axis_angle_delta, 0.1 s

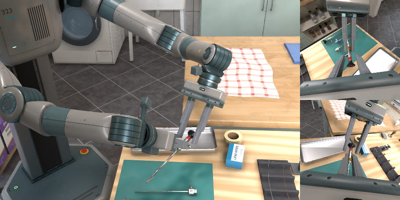R 769 155 112, -6 75 -65, 95 25 21, 14. L 760 193 111, 16 -62 -77, -97 -25 0, 42. Camera 1357 -388 827, -66 49 -57, 63 78 -5

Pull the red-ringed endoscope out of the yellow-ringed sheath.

right position: 0.0 0.0 0.0; gripper: 0.0
left position: 0.0 0.0 0.0; gripper: 0.2
